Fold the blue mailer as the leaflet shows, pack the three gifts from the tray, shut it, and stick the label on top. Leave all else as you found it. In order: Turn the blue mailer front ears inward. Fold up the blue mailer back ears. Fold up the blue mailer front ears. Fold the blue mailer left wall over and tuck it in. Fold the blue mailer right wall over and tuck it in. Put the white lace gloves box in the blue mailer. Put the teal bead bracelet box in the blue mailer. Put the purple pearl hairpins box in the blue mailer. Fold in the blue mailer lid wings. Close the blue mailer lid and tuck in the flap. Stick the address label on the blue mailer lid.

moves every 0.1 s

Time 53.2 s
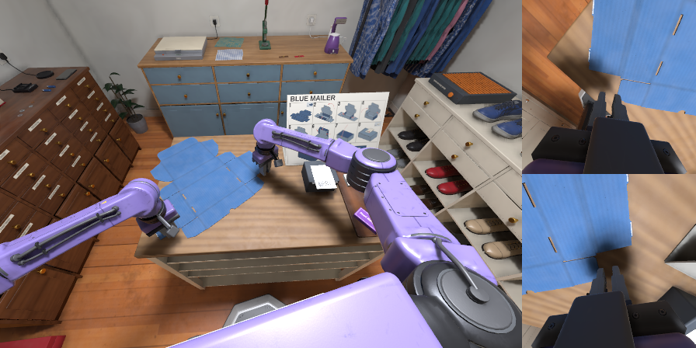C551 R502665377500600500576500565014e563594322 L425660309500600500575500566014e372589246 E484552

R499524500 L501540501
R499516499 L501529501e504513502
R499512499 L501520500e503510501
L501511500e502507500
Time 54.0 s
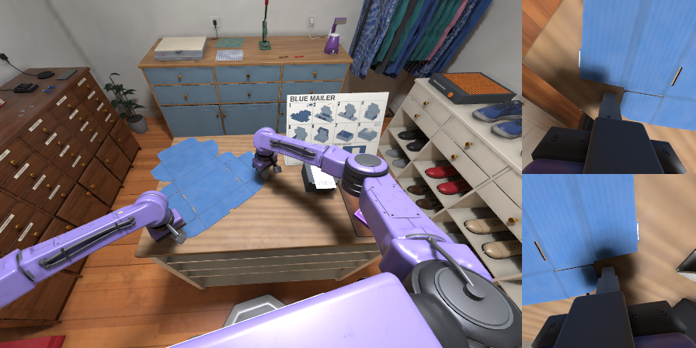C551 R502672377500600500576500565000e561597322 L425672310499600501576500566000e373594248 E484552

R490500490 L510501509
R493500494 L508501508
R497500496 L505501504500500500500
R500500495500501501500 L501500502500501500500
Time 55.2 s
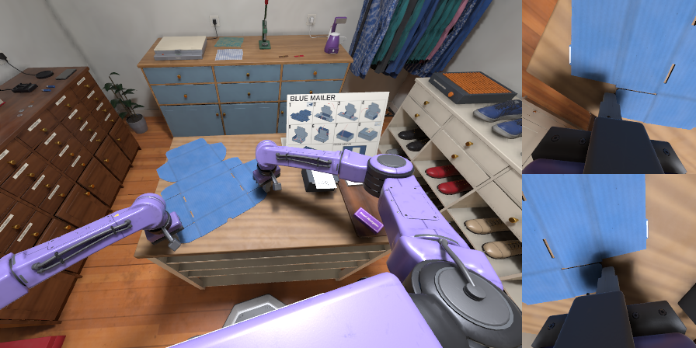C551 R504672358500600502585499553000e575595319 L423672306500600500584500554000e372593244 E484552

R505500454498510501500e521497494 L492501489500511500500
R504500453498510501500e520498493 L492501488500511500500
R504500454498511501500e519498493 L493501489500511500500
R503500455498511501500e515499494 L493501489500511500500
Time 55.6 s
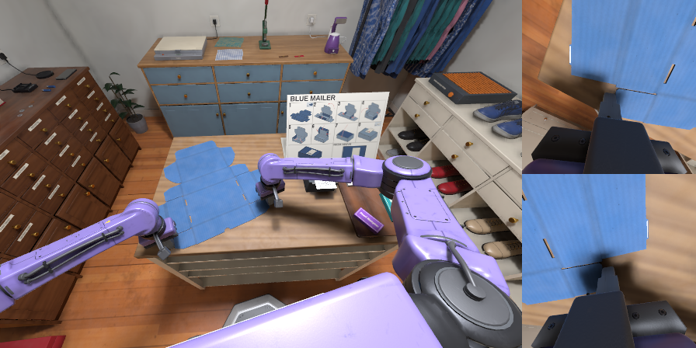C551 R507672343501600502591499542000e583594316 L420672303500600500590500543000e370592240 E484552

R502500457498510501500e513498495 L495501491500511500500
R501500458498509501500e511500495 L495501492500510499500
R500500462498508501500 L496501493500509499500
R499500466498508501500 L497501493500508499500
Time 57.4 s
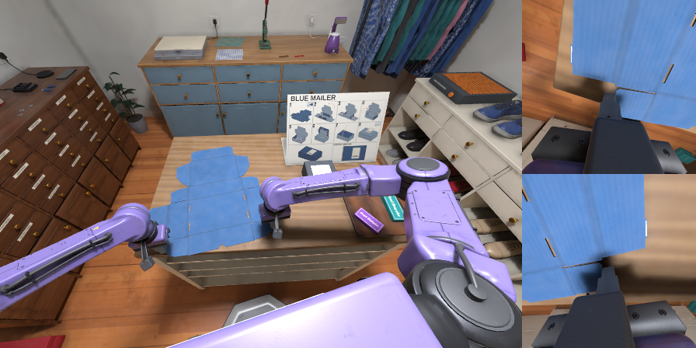C551 R509670320501600501598499522000e589593314 L416670299499600500597501523000e369591235 E484552

R495484498e499496501 L507484501
R494485498e499495502 L507485501
R495488498499500503500 L506488501501501497500
R501496500497499510500 L499495499502501489500
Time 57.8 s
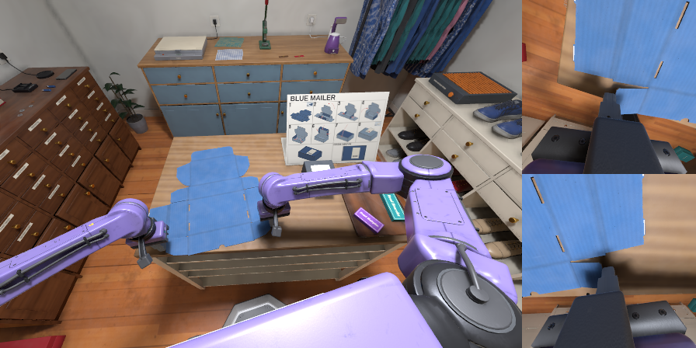C551 R508665320499600500598501522000e589591315 L417665299500600500597500523000e368589235 E484552

R509504501494500520500 L492503497504501479500
R510514501492500531500 L491513496507500468500
R507519501492500537500 L495518498509500463500
R496516500495500530500 L505515502508499471500
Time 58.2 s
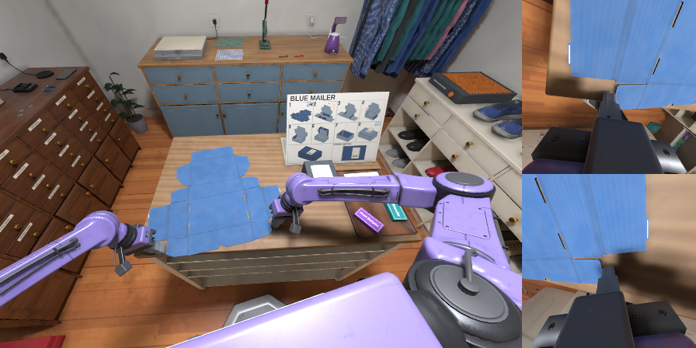C551 R510670320464593491590537521000e604592304 L415670298537593508590462520000e366587223 E484552

R487507499497500519500 L512507506506499482500
R481497498498500510500e498507499 L517497506503499491500
R480491497498500506500 L517491505501500494500
R478483495499500504500 L522483505501500496500e501504502
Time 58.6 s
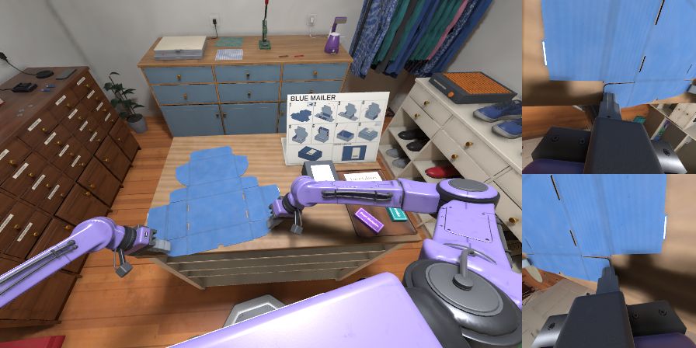C551 R504669319452587489585549520000e607594300 L421669300548587511585451520000e366588222 E484552

R477477494 L523477505e501502504
R475477494 L526478505
R472482493 L528482506
R470490494 L530491507
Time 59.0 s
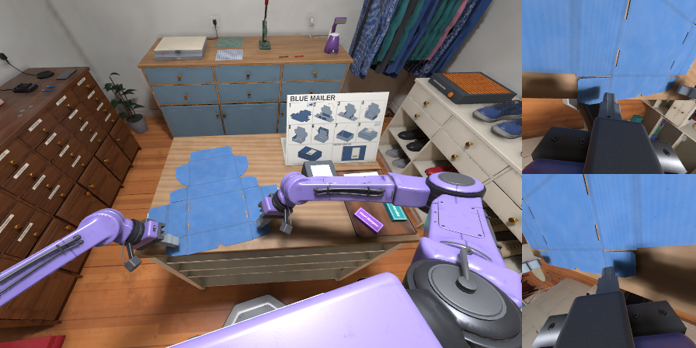C551 R495662317451587489584550520000e602594305 L430662302548587512585450519000e366589224 E484552

R469497493e476510515 L531497507
R470505493501500498500 L531504507499500501500
R472510493501500496500 L529509506499500504500
R476514495502501492500 L525515505498500509500
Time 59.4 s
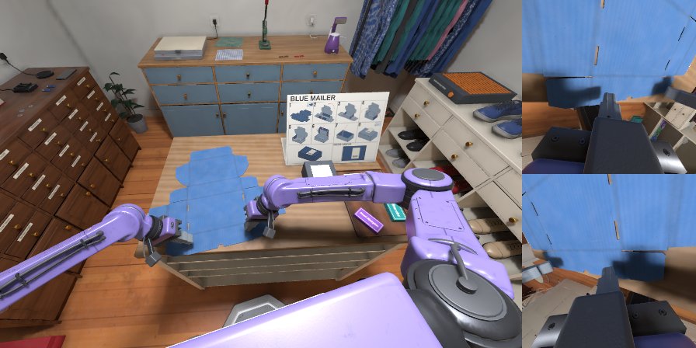C551 R484663315454588489586547520000e593598310 L441664304546588511586453520000e368592232 E484552

R479517496503501488500 L520518505497500513500
R484517497504500485500 L515517504497500515500e513510533
R488515498504500484500 L511515503497500515500e513509530
R494510499503500489500 L506510502498500511500
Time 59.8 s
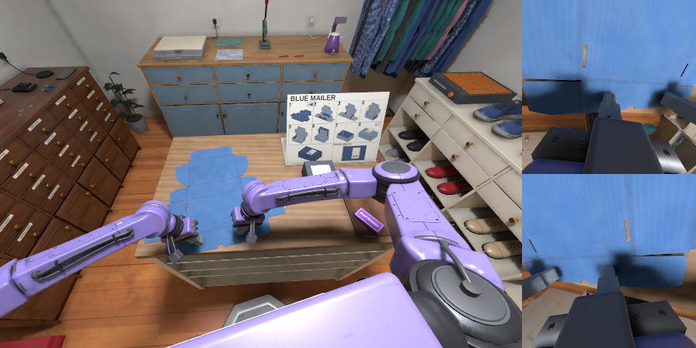C551 R479669314471595493593530521000e579599317 L446669306530595507593469521000e372595243 E484552

R498506498 L503505501
hold
R501498499500500499500 L500498499500500501500
R503485500501500495500 L497485498499500505500
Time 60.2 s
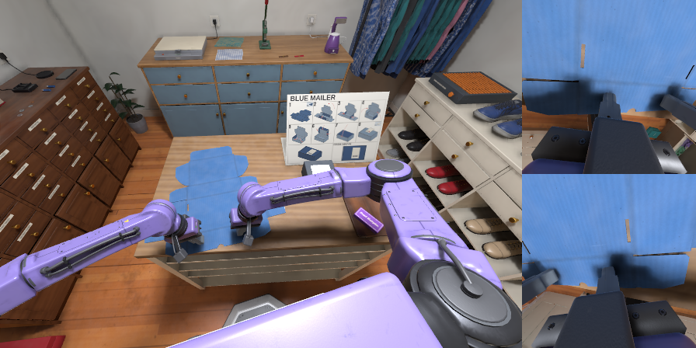C551 R479670313473596494594527521000e575598318 L446670306526596507594473522000e373595246 E484552

R506469502502500491500e491480508 L493470498498500509500
R512457503503500487500e491470510 L488457497497500513500
R517455505503500486500e492466509 L483455497497500514500
R519464513503500487500e497471506 L478464503497500513500
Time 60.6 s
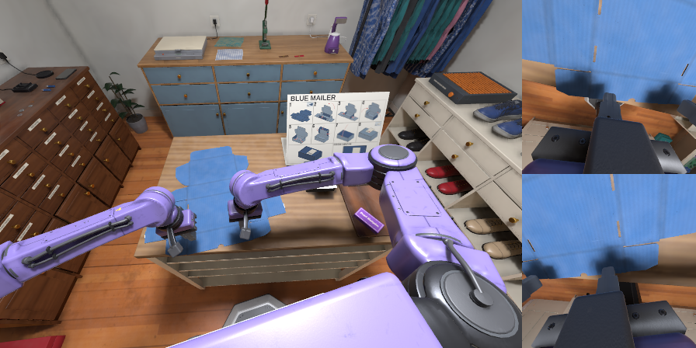C551 R483656315488599498597512522000e573589321 L442656305512599504597488522000e373588249 E484552

R518478522502500490500 L474478513497500510500e501488506
R518492537501500492500 L468492526497500508500
R518501550501500493500 L462501537498500506500
R519506559501500495500e504500499 L458506544499500505500
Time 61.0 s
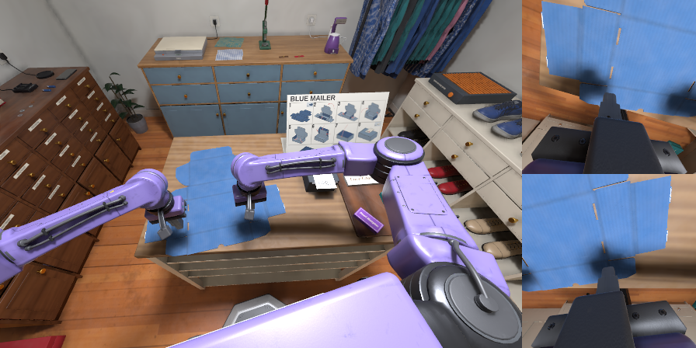C551 R489653328498600499597502522000e573584322 L430653315502600501597498522000e374585252 E484552

R519510561501500497500e502505499 L457510547
R519513560e500510499 L458512547
R518514560e497508500 L458514547
R517514560e494510500 L458514547
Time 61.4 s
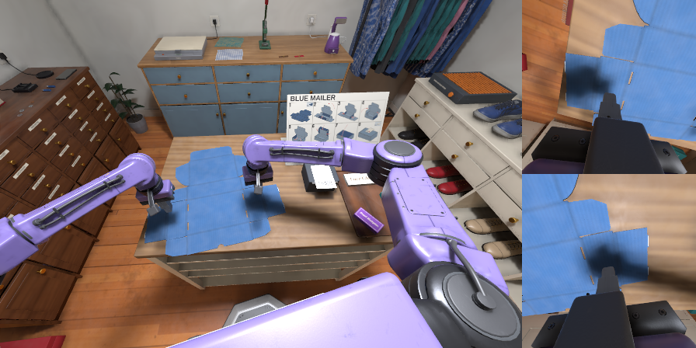C551 R496657350500600500598500522000e573586321 L415657331501600500597499522000e377587257 E484552

R516515560e489510501 L459515547
R514517553e487510501 L463516542
R512519544e485512501 L470519535
R508524528 L481524522
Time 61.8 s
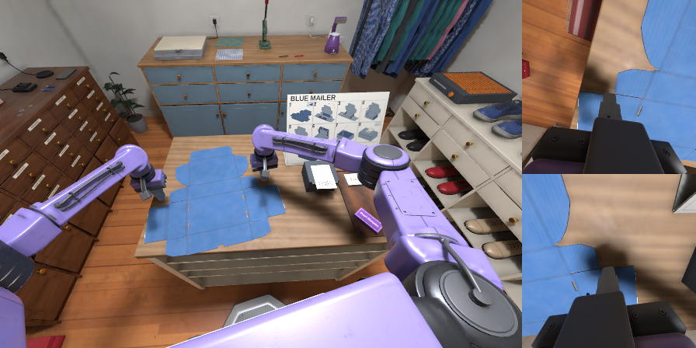C551 R501663368500600499598501522000e569590321 L403663345501600500597499522000e383590264 E484552

R503528514 L491528511501500501500
R499527503 L498527503
R498520500 L501521501
R499511499 L501511500
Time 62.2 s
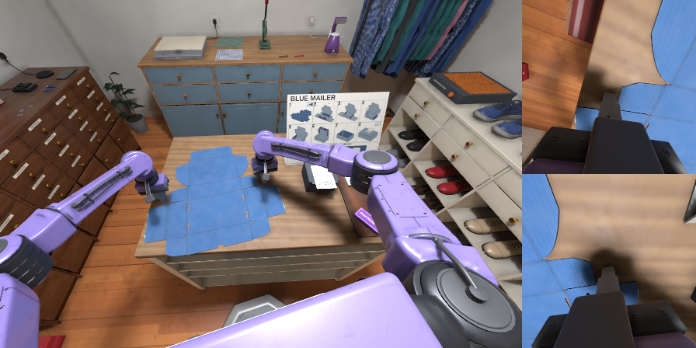C551 R501672371500600500598500522000e566594321 L401672347500600500597500522000e387594267 E484552

R499505499 L501505500
hold
hold
R492501500 L502501503
R486500501 L503500506
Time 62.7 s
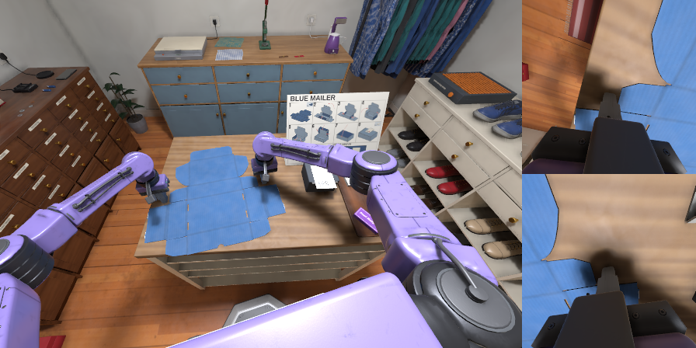C551 R501672371500600500598500522000e565594322 L401672348500600501597500522000e387594268 E484552

R483500501 L505500507e507505506
R487500501 L505500506
R492500500 L505500503
R495500499500500501500 L505500502501500499500
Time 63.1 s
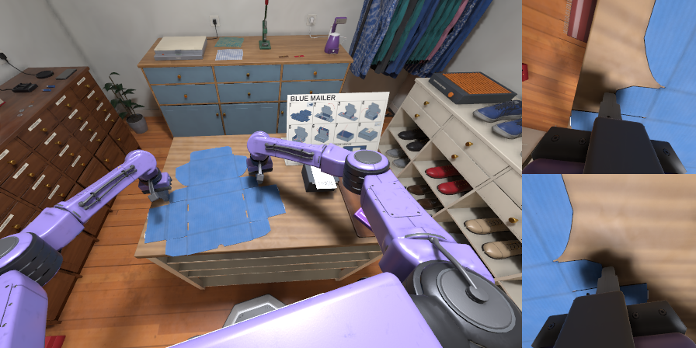C551 R496672371500600500598500522000e561594322 L403672349500600500597500523000e390595269 E484552

R497499499498500506500e507505498 L504499501502500494500
R496498499497500511500 L504498501503500488500
R496497498496500516500 L505496501504500484500
R496495498496500517500 L505495501504500483500
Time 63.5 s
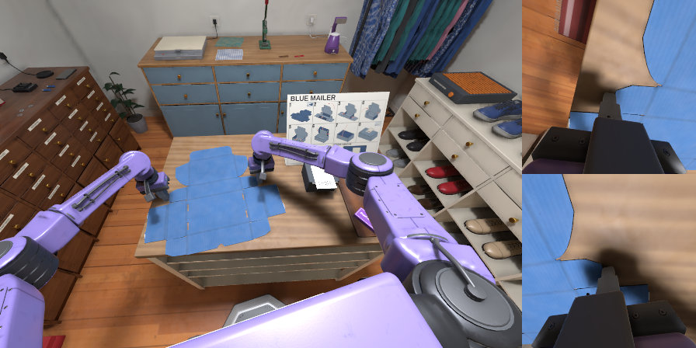C551 R496672371490599498597510522000e565596321 L403671349510599503597490523000e388596267 E484552

R496493498497500516500 L505494501504500485500
R495492498497500514500 L506493501503501487500
R494491498498500511500 L506491501502501489500
R493489498498500508500 L507489502502501491500
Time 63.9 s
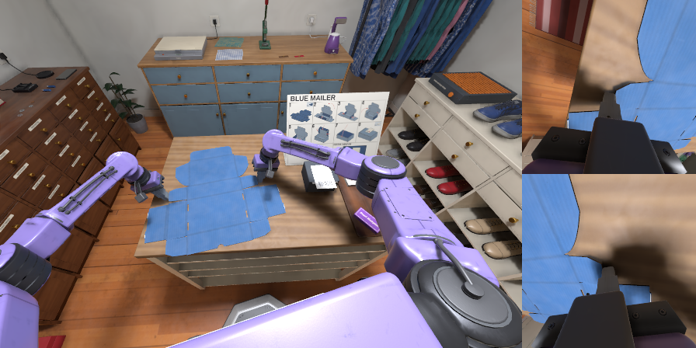C551 R496669371474596494594527521000e571597320 L404669349526596506594474522000e386597264 E484552

R491487498e502501499 L509488502
R491488497 L510488502
R492492497 L509491502
R494497498
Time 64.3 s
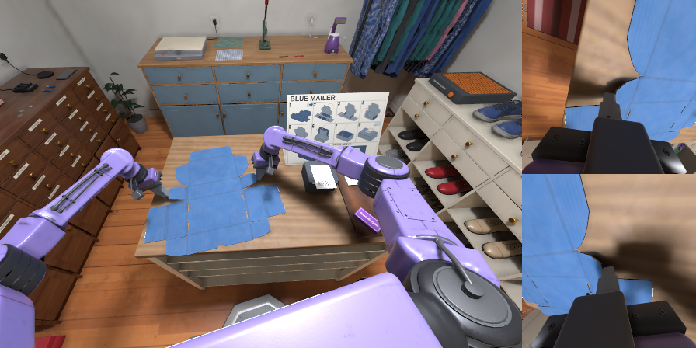C551 R494665371471596494593530521000e572597320 L405665350529595507593470521000e385595264 E484552

hold
hold
R493498497499500505500 L507499501501500495500
R490495497498500509500 L511496501502500491500
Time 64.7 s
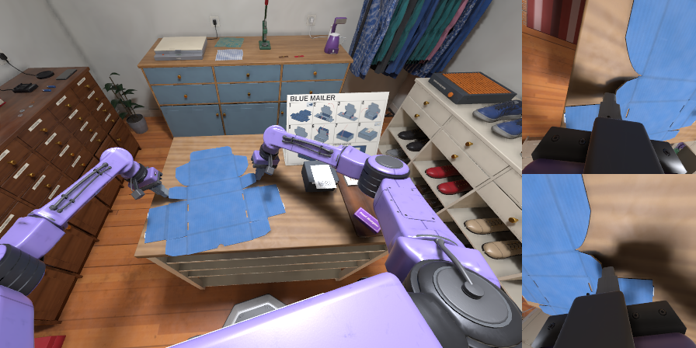C551 R494664371470595494593531521000e572596320 L405664350530595507593469521000e384595264 E484552

R487494496497499513500 L514495502503500488500e499509496
R484496495497499514500 L517496503503501486500
R485497497497500512500 L515497504503500488500
R483497496498500510500 L517497504502500490500
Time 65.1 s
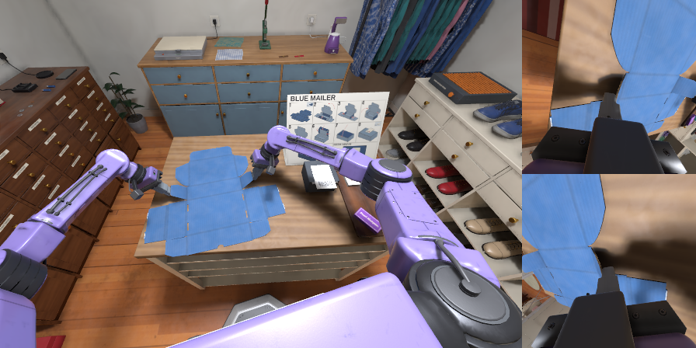C551 R489663369456589490587545520000e574599318 L410663351544589510587455520000e384598262 E484552

R479496495 L521496504501500494500
R475495494499500503500 L525495505
R471496493e482502503 L529496506
R469499493e480504502 L531499507
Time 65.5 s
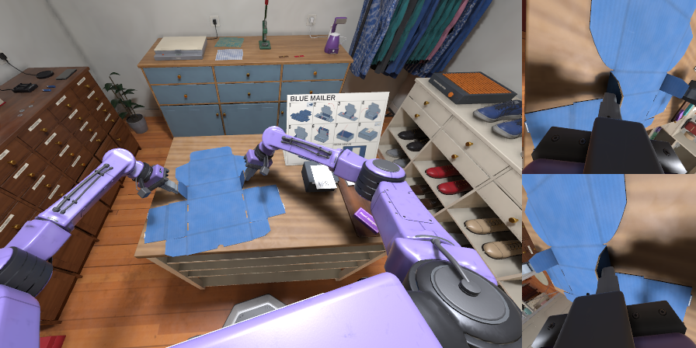C551 R481661367451587489584550519000e570599319 L419661353549587511584450519000e386598264 E484552

R470505493501500498500 L530505507500500502500
R472510494501500496500 L528510507499500504500
R475514494502500491500 L524514506499500509500
R479517495503500488500 L521517505497500513500e518501515
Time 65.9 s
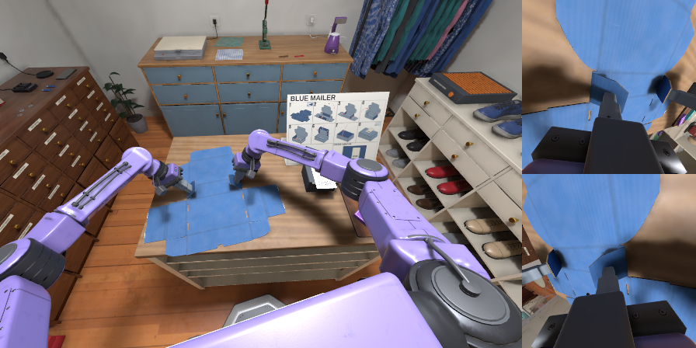C551 R471664365456589489587546520000e560600320 L429664355544589510587454520000e390598268 E484552

R484517496504500485500 L516517503497500515500
R489515498504500485500 L512515503497500515500
R493510499503500489500 L506511502498500511500
R497506500 L503506501
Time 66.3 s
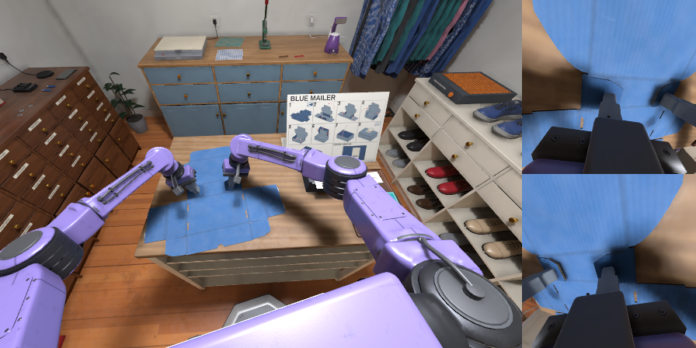C551 R466669364472596493593529521000e548598320 L434669356528596507593471521000e396598274 E484552

hold
R500501500500500499500 L500501499499500501500
R503488500501500495500e500494502 L498488499498500504500
R506472501502500491500e499484504 L494472498497500509500
